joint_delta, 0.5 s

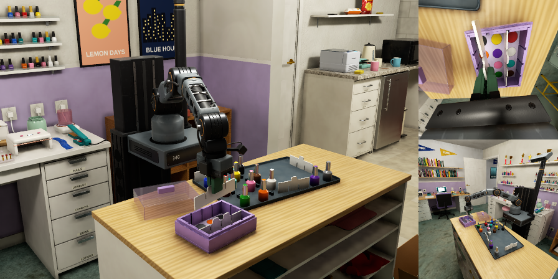R joints 23 60 49 3 73 61, 627 -233 128, -1 5 -100, 100 9 -1, 3. Torso joints 577. Base. Camera 1461 -971 622, -72 62 -30, 65 76 0

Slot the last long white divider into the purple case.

R517559435500501516497 B500500500
